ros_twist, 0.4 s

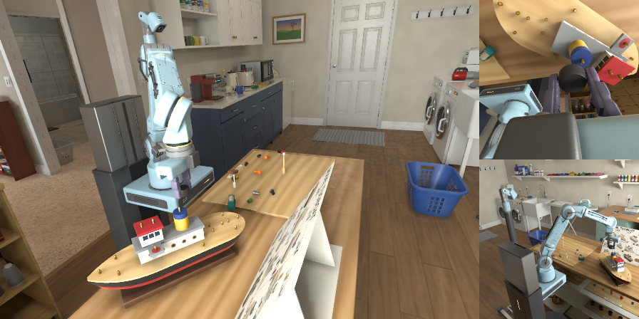R 444 -345 1069, 2 -1 -100, 5 -100 1, 34. Base. Camera 840 -836 1390, -40 83 -39, 91 41 -6

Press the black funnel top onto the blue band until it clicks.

twist: {linear: {x: -0.003, y: -0.041, z: -0.042}, angular: {x: 0.02, y: 0.01, z: -0.10}}
gripper: {position: 0.000}
cmd_vel: {linear: {x: 0.000, y: 0.000}, angular: {z: 0.000}}
